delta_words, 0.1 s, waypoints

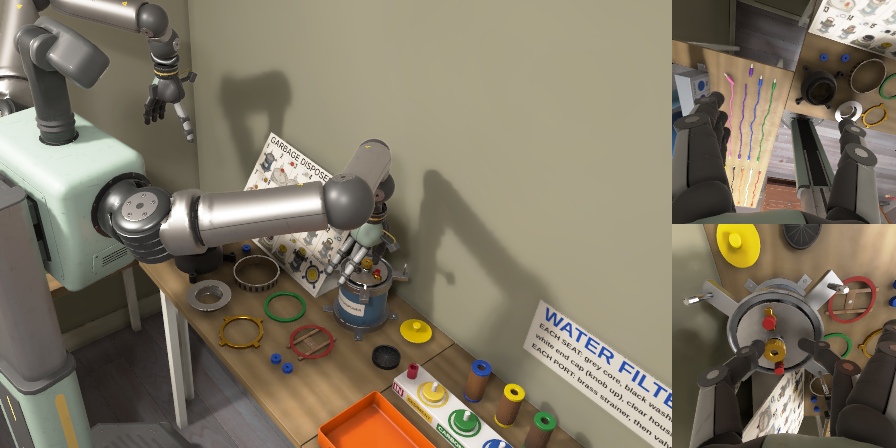R 150 1018 1191, -1 100 2, -76 1 -64, 37, tips 0 -31 146, 23 103 129, 0 24 147, -23 102 130. L -377 853 1516, 0 100 -1, 76 0 -65, 126, tips 0 76 145, 23 -74 147, 0 -74 147, -23 -74 147. Base. Camera 1201, 4 60 80, 100 -7 0

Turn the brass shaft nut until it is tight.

R left 1 down 1 near 1 tipaway 0 close 16t500509499i500500500m500500499r500500500 L left 1 tipaway 0 B500500501
